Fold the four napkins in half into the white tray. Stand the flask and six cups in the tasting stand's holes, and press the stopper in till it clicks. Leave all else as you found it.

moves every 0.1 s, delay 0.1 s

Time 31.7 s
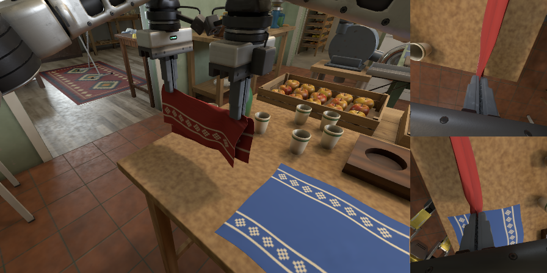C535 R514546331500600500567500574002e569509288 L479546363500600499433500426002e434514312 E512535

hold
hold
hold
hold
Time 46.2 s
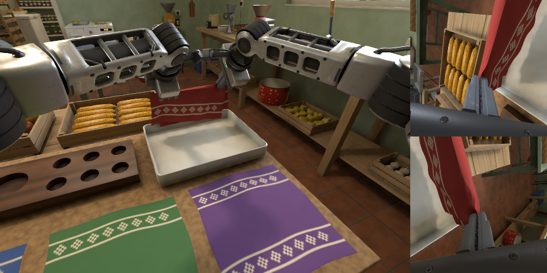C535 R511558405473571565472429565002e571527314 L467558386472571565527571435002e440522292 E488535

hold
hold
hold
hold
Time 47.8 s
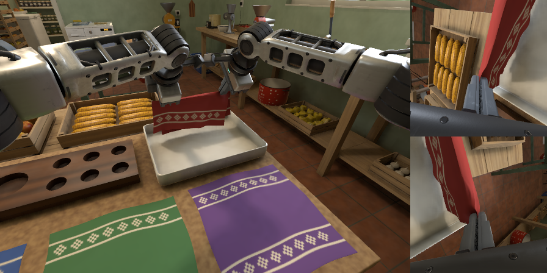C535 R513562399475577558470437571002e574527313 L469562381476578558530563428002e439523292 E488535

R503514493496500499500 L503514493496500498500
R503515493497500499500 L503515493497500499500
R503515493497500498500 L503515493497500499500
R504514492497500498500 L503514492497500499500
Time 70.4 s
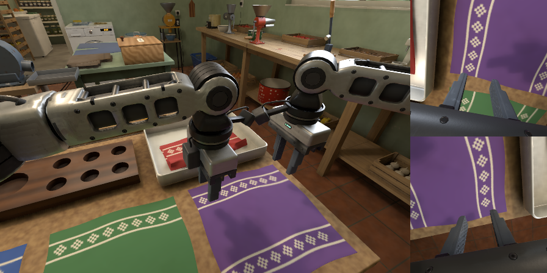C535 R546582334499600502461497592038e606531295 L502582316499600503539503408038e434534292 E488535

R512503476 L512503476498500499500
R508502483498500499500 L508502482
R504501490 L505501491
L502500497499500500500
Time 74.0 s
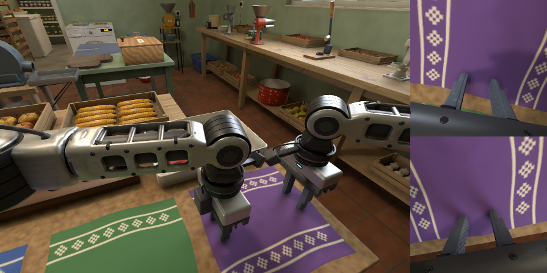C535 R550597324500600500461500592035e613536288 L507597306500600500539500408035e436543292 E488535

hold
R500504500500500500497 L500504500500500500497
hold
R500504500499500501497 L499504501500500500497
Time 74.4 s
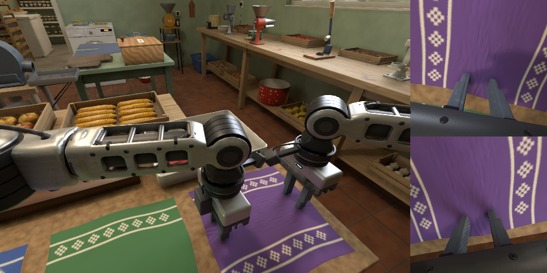C535 R550597324500600500461500592031e613536288 L507597306500600500539500408031e436543292 E488535

hold
R500503500500500500497 L499503501500500500497
hold
R500504500500500500497 L500504500500500500497
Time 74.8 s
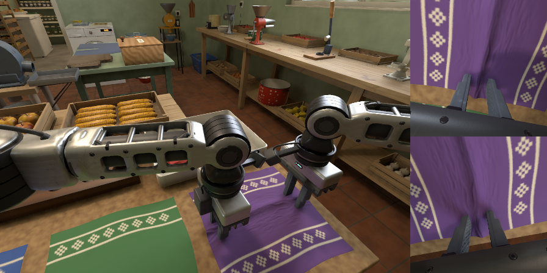C535 R550597324500600500461500592026e613536288 L507597306501600500538500408026e435543292 E488535

hold
R500503500500500500497 L500504500500500500497
hold
R500504501500500500497 L499503501499500500497
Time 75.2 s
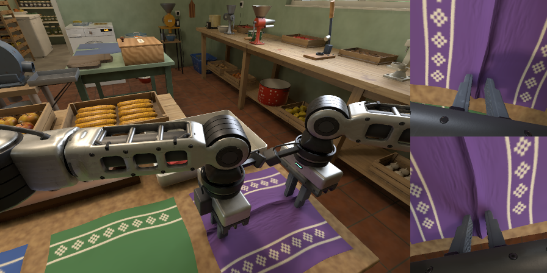C535 R550597324500600500461500592022e613536288 L507597306501600501538500408021e435543292 E488535

hold
R500503501500500500497 L500504500500499500497
hold
R500503500500500500497 L500503500500500500497
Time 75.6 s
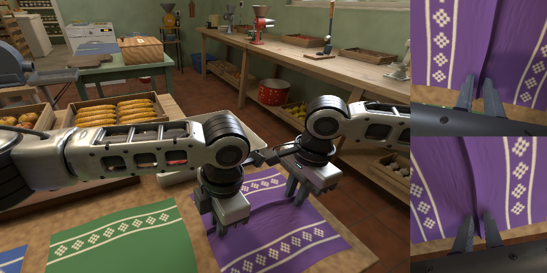C535 R550597324500600500461500592017e613536288 L506597306501600500539500408016e435543292 E488535

hold
R500504500500500501497 L500504500500500500497
hold
R500503500499500500497 L500503500499500500497
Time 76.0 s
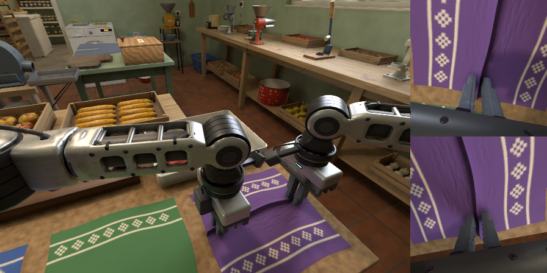C535 R550597324500600500461499592012e613536288 L507597306501600501539500408011e435543292 E488535

hold
R500503501500500500497 L500504500500500500497
hold
R501504500500500500497
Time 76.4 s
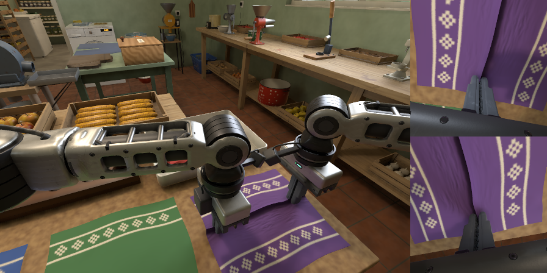C535 R550597324500600500461500592003e613536288 L507597306501600500539500408002e435543292 E488535

L500503500
R501503500
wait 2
R500503500500501500508
hold
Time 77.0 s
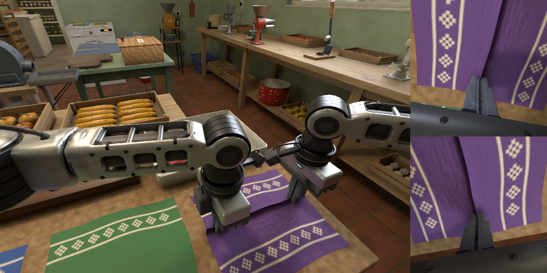C535 R550597324500600500461500592002e613536288 L507597306501600500539500408002e435543292 E488535

hold
R501504500
hold
R501503500
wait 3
R501501500 L499501500
R501499500 L499499499499500501500
R501498500
hold
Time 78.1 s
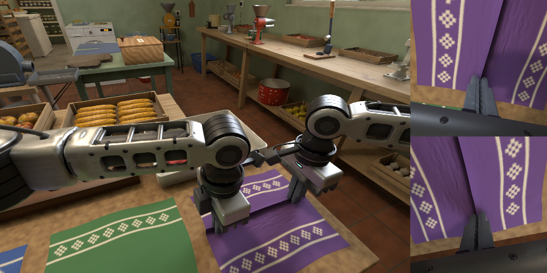C535 R550597323500600500461500592002e613536287 L506597306500600500539500408002e435543292 E488535

L500500500
hold
R501500500500500500540 L500500500500500500540
R501500499 L500500499
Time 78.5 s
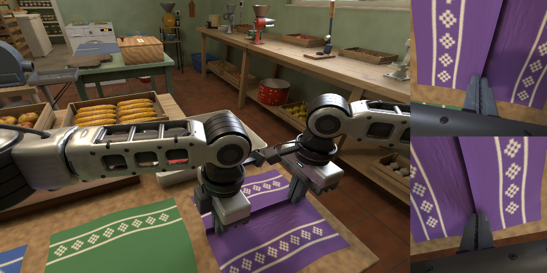C535 R551596323500600500461500592007e613536287 L506596306500600500539500408003e436543292 E488535

R500500498 L501499498
R500499498500499499500 L502499497
R501499497 L502499497
R501499497 L501499497
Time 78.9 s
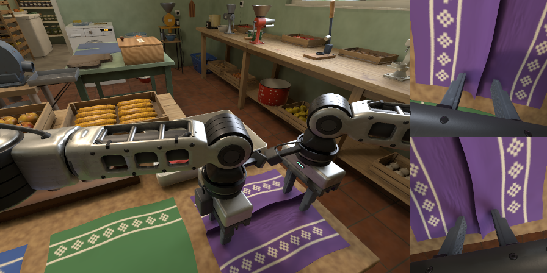C535 R551596323500600500461500592042e613536287 L507596305500600500539500408042e436542292 E488535

R501499498 L501499497
hold
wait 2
R500501500
R500502500 L500502500
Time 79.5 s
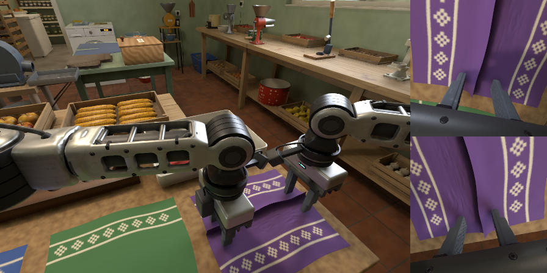C535 R551596322500600500461500592042e614536286 L507596304500600500539500408042e436542292 E488535

R500503500 L500503500
R500503500 L500504500
R500503500 L500504500
R500504500 L500504500
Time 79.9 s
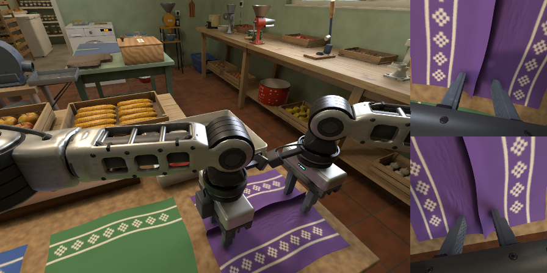C535 R551597322500600500461500592042e614536286 L507597304500600500539500408042e436543292 E488535

R500504500
R500505500
L500504500500500500500
R500504500
hold
hold
R500503500 L500503500
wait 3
R500503500499500500497 L500503500500500500497
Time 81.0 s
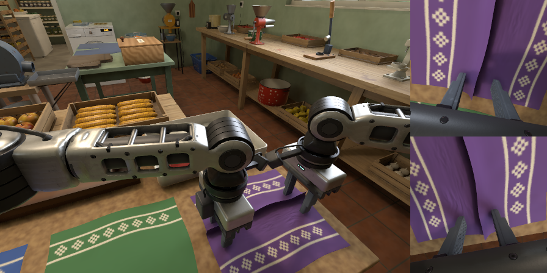C535 R551597322500600500461500592042e614536287 L507597304500600500539500408042e436543292 E488535

L500504500
R500504499500500500497
L500504500500500500497
R501504499499500500497 L500503500
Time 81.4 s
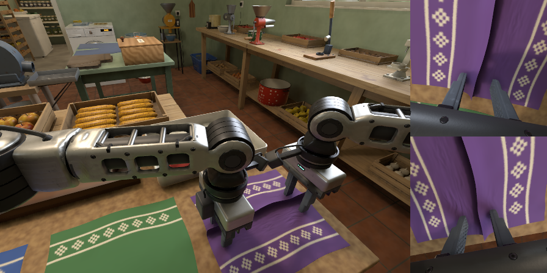C535 R551597322500600501461500592036e614536287 L507597304500600500539500408038e436543292 E488535

L500503501500500500497
R500503500499500500497 L500504501
L500504501500500500497
R500504499500500500497
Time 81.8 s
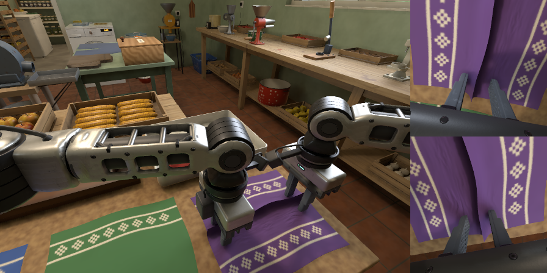C535 R551597322500600500461500592032e614536287 L507597304500600500539500408033e436543292 E488535

L500503500500500500497
R501504499499500500497
L500503500500500500497
R500503500500500500497
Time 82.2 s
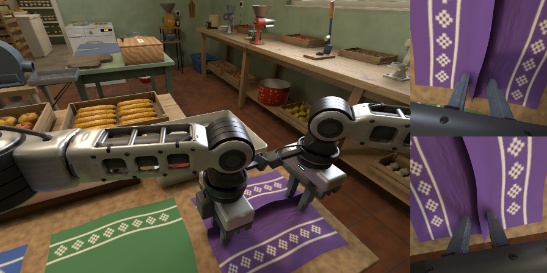C535 R551597322500600500460500592027e614536286 L507597304500600500539500408028e436543292 E488535

L500504501500500500497
R500503500499500500497
L499504500500500500497
R500504500500500500497
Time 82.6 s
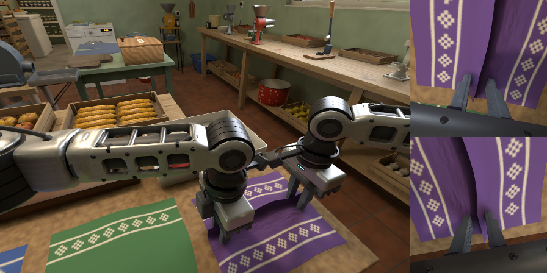C535 R551597322500600500461500592022e614536287 L507597304500600500539500408023e436543292 E488535

L499503500500500500497
R501503499499500500497
L500503501500500501497
R501504500500500500497
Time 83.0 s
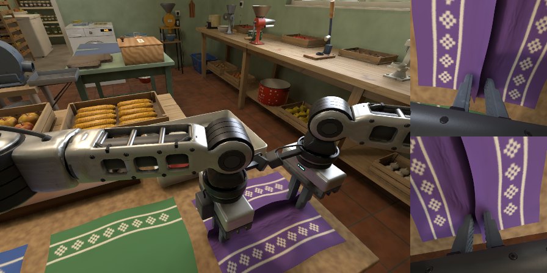C535 R551597322500600500460500592017e614536286 L507597304500600500539500408018e436543292 E488535

L499503500500500500497
R501504499499500500497
L499503501500500500497
R500504500500500500497
